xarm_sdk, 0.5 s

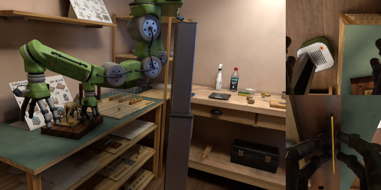R 401 -27 881, -1 0 -100, -99 17 1, 10, tips 18 -13 146, 18 13 147, -18 13 146, -18 -13 146. L 439 450 1046, 0 0 -100, 92 -39 0, 126, tips 18 74 147, 18 -74 147, -18 -74 147, -18 74 147. Base. Camera -18 1244 1356, 8 -97 -23, -99 -10 4
right.set_servo_cartesian([401.0, -27.4, 880.8, 179.6, 0.0, -99.8])
right.set_gripper_position(65)
right.move_thumb(18.2, -12.8, 146.4)
right.move_index(18.4, 12.9, 147.0)
right.move_middle(-18.4, 12.6, 146.3)
right.move_ring(-18.4, -12.6, 146.3)
left.set_servo_cartesian([439.5, 450.0, 1045.7, -179.9, 0.2, 66.8])
left.set_gripper_position(850)
left.move_thumb(18.4, 74.0, 146.6)
left.move_index(18.4, -74.1, 146.5)
left.move_middle(-18.4, -74.1, 146.5)
left.move_ring(-18.4, 74.1, 146.5)
base.move(0.0, 0.0, 0.0)

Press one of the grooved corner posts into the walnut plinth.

right.set_servo_cartesian([399.8, -42.9, 921.2, 179.7, 0.0, -100.3])
right.set_gripper_position(196)
right.move_thumb(18.2, -23.5, 146.4)
right.move_index(18.4, 23.5, 146.8)
right.move_middle(-18.4, 23.5, 146.3)
right.move_ring(-18.4, -22.5, 146.3)
left.set_servo_cartesian([439.4, 450.0, 1045.7, -179.9, 0.2, 66.8])
base.move(0.1, 0.0, 0.0)
